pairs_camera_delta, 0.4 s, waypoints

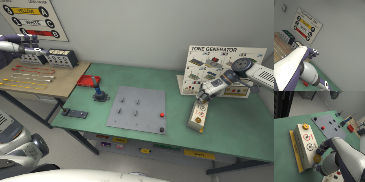R 372 51 632, 0 64 77, -98 16 -14, 33, tips 15 23 124, 24 71 125, 7 71 125, -10 40 66, -22 39 59. L -335 -157 392, 67 -29 68, 69 59 -42, 96, tips 15 12 123, 21 -106 124, 4 -106 125, -13 -107 122, -28 -104 102. Base. Camera 1445, 0 -65 -76

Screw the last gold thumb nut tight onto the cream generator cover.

R: position x=-1 y=+1 z=+2 rotation rx=-0.3 ry=-24.2 rz=-28.9 grip=+1 thumb thumb_x=+0 thumb_y=+1 thumb_z=+0 index index_x=+0 index_y=+0 index_z=+0 middle middle_x=+0 middle_y=+0 middle_z=+0 little little_x=+0 little_y=+0 little_z=+0 | L: position x=+0 y=+0 z=+0 | base forward=+0 left=+0 turn_left=+0.0
